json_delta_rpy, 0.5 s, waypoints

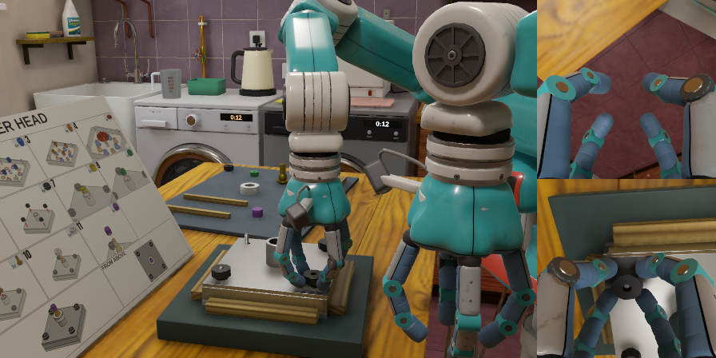R 420 47 78, 0 0 -100, 28 -96 0, 26, tips 0 -19 122, 19 0 122, 0 20 122, -20 0 122. L 382 303 145, 0 0 -100, -36 -93 0, 39, tips 0 26 123, 26 0 123, 0 -26 123, -26 0 123. Base. Camera 606 666 383, -20 -94 -27, -98 21 -1

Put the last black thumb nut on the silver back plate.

{"right": {"position": {"x": 0.0, "y": 0.0, "z": 12.0}, "grip": 0.30, "thumb": {"thumb_x": 0.0, "thumb_y": -6.3, "thumb_z": 1.0}, "index": {"index_x": 6.8, "index_y": 0.0, "index_z": 1.0}, "middle": {"middle_x": 0.0, "middle_y": 5.0, "middle_z": 1.0}, "ring": {"ring_x": -6.0, "ring_y": 0.0, "ring_z": 1.0}}, "left": {"position": {"x": -0.1, "y": 0.5, "z": -0.3}, "index": {"index_x": 0.1, "index_y": 0.0, "index_z": 0.0}, "middle": {"middle_x": 0.0, "middle_y": -0.1, "middle_z": 0.0}, "ring": {"ring_x": -0.1, "ring_y": 0.0, "ring_z": 0.0}}}
